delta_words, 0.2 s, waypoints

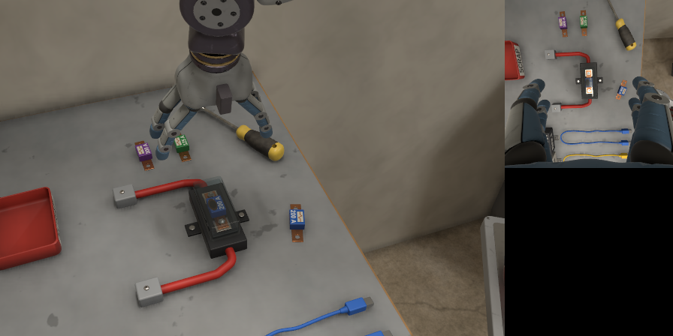R -56 515 599, -8 97 23, 95 1 31, 126, tips 18 -74 147, 18 74 147, -18 74 147, -18 -74 147. Base. Camera 715, 0 70 71, 100 0 0

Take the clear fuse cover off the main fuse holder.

R down 26r500500500 B500500500
